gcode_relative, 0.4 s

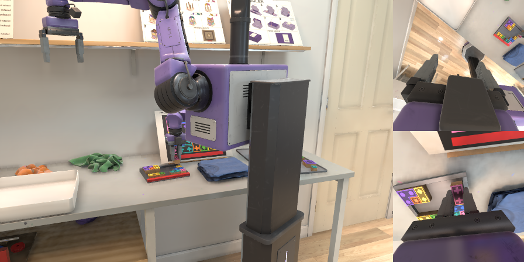R 519 -116 62, 0 0 -100, -34 -94 0, 24. L 443 408 539, 0 0 -100, 0 -100 0, 94. Base. Camera -539 753 526, 70 -67 -23, -69 -72 0

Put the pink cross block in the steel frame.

T1 G91 G1 X0.2 Y0.1 Z-2.0 A0.0 B0.0 C0.0 S18.4
